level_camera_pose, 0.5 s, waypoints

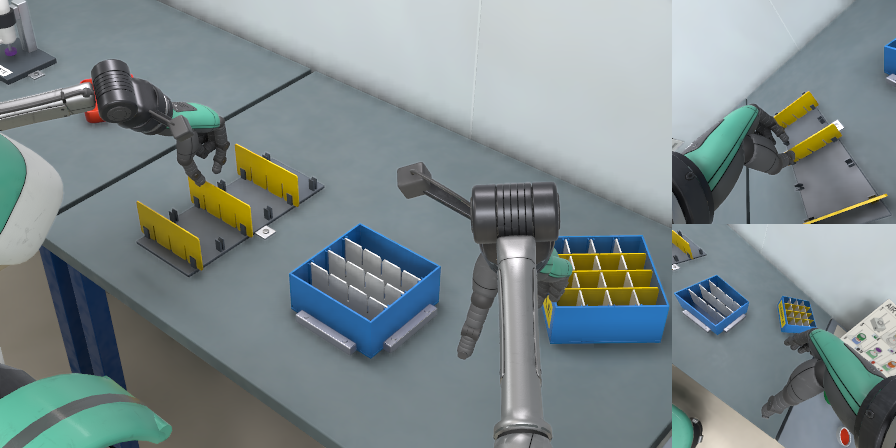R 143 713 747, -18 98 -4, 52 13 84, 96, tips 15 -12 123, 21 106 124, 4 106 125, -13 107 122, -28 104 102. L -203 840 1192, 6 100 7, -67 9 -74, 7, tips 15 -31 124, 15 -63 125, 6 -44 74, -10 -41 66, -21 -39 60. Base. Camera 1739, -1 62 79, 100 2 0
R536678437482598496552513584096t500500500i500500500m500500500r500500500l500500500 L449710548506600507433509426007t500500500i500500500m500500500r500500500l500500500 B500500500

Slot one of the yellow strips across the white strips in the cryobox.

L449714548506600507433509426000t500494500i500504500r500500499
